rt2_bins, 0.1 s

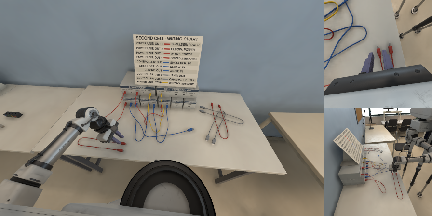R 494 266 60, -2 -36 -93, -100 5 1, 25. Base. Head 5 49. Camera 248 7 633, 66 6 -75, 9 -100 0

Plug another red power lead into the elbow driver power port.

0 128 128 126 128 128 128 198 128 128 128 128 128
